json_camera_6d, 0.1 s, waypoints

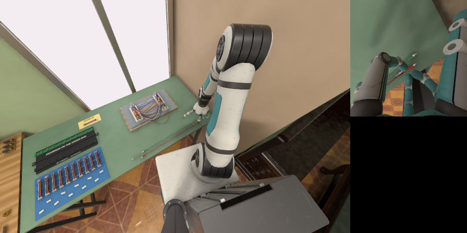R 176 -3 916, -1 53 85, 44 76 -47, 16, tips 0 -16 133, 113 -37 129, 9 13 133, -9 13 133, -112 -37 129. Base. Camera 832, 0 -52 -85
{"arm": {"position": [0.176, -0.003, 0.916], "rotation": [0.897, -0.374, 0.237, 0.442, 0.764, -0.469], "gripper": 0.016, "thumb": [0.000, -0.016, 0.133], "index": [0.113, -0.037, 0.129], "middle": [0.009, 0.013, 0.133], "ring": [-0.009, 0.013, 0.133], "little": [-0.112, -0.037, 0.129]}, "base": [0.000, 0.000, 0.000]}

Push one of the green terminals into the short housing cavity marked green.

{"arm": {"position": [0.177, 0.015, 0.943], "rotation": [0.856, -0.439, 0.272, 0.513, 0.670, -0.537], "gripper": 0.016, "thumb": [0.000, -0.016, 0.133], "index": [0.114, -0.037, 0.128], "middle": [0.009, 0.013, 0.133], "ring": [-0.009, 0.013, 0.133], "little": [-0.113, -0.037, 0.129]}, "base": [0.000, 0.000, 0.000]}
